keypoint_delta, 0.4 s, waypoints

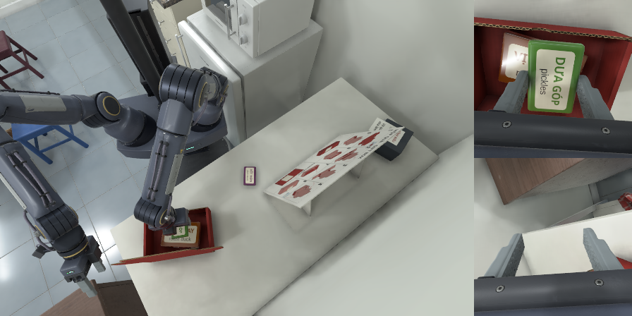R -456 749 -39, 12 78 -61, -23 62 75, 70. L -248 813 126, 1 100 0, 99 -1 15, 57. Base. Camera 920, -6 91 41, 100 6 0

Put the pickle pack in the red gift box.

R500500500500500500500500500 L486502487488501497507499502 B500500500
